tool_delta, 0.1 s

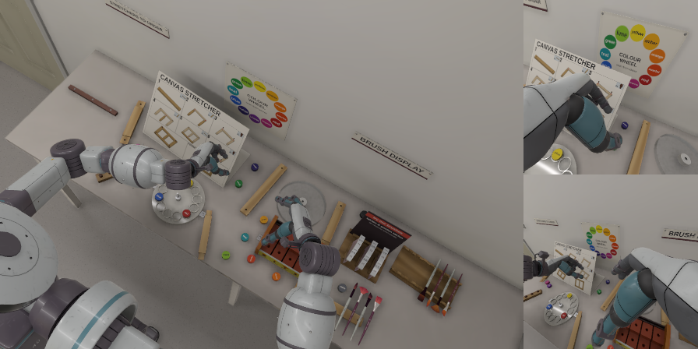R 165 1252 426, -54 82 20, 34 0 94, 119, tips 21 -14 152, 30 130 154, 6 130 154. L 7 1426 699, 65 76 4, 11 -5 -99, 30, tips 22 -23 153, 22 -92 155, 9 -54 93. Base. Camera 1682, 9 90 42, 99 -10 0

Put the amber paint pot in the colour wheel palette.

R500500500500500500500t500500500i500500500m500500500 L498529546497498505500t500500500i500500500m500500500 B500500500
